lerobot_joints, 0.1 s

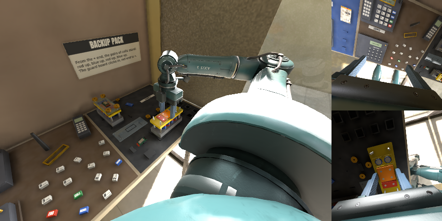R joints 50 93 -47 123 -87 91 -53, 328 -404 88, 1 0 -100, -99 11 -1, 49. L joints 126 25 -103 82 -58 97 -124, 467 105 283, 0 0 -100, 0 -100 0, 110. Torso joints 262. Base. Head -53 39. Camera 81 -68 438, 47 -62 -63, -80 -61 0
{"right_j1.pos": 49.8, "right_j2.pos": 92.8, "right_j3.pos": -46.6, "right_j4.pos": 122.5, "right_j5.pos": -86.8, "right_j6.pos": 91.4, "right_j7.pos": -53.4, "right_grip.pos": 44, "left_j1.pos": 126.0, "left_j2.pos": 24.6, "left_j3.pos": -103.0, "left_j4.pos": 82.2, "left_j5.pos": -58.2, "left_j6.pos": 97.4, "left_j7.pos": -124.0, "left_grip.pos": 100, "t1.pos": 261.8, "forward.pos": 0.0, "left.pos": 0.0, "turn_left.pos": 0.0, "pan.pos": -52.8, "tilt.pos": 39.3}

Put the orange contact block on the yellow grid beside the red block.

{"right_j1.pos": 50.8, "right_j2.pos": 91.6, "right_j3.pos": -45.2, "right_j4.pos": 121.6, "right_j5.pos": -86.2, "right_j6.pos": 93.9, "right_j7.pos": -53.6, "right_grip.pos": 44, "left_j1.pos": 126.0, "left_j2.pos": 24.6, "left_j3.pos": -103.0, "left_j4.pos": 82.2, "left_j5.pos": -58.2, "left_j6.pos": 97.4, "left_j7.pos": -124.0, "left_grip.pos": 100, "t1.pos": 261.8, "forward.pos": 0.2, "left.pos": 0.0, "turn_left.pos": 0.0, "pan.pos": -52.8, "tilt.pos": 39.3}
